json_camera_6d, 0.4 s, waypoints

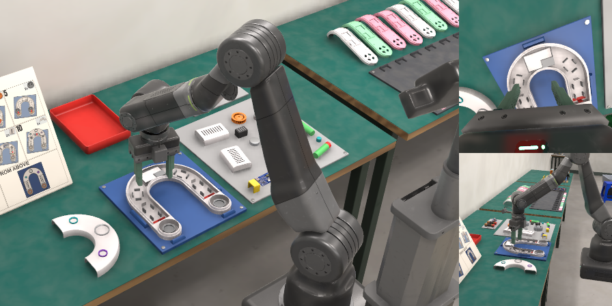R -181 56 1843, -6 78 63, 90 -22 36, 66. Base. Camera 1259, 6 -78 -62
{"arm": {"position": [-0.181, 0.056, 1.843], "rotation": [-0.422, -0.590, 0.688, 0.905, -0.224, 0.363], "gripper": 0.066}, "base": [0.000, 0.000, 0.000]}

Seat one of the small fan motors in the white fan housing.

{"arm": {"position": [-0.091, -0.012, 1.933], "rotation": [-0.331, -0.609, 0.721, 0.942, -0.162, 0.295], "gripper": 0.066}, "base": [0.000, 0.000, 0.000]}
